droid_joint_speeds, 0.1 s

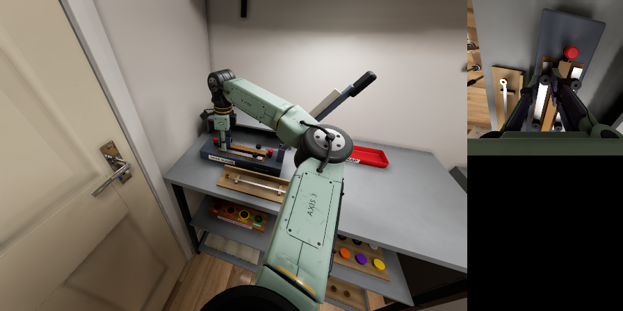R joints 23 103 -83 78 -78 99 -36, 781 177 92, 0 0 -100, 100 5 0, 20. Torso joints 618. Base. Head 13 40. Camera 239 19 507, 75 17 -64, 22 -98 0

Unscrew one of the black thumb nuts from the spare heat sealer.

[-0.03, -0.06, 0.07, 0.01, -0.12, 0.09, -2.05, 0.90, 0.000, 0.000, 0.000, 0.00, 0.00, 0.00]
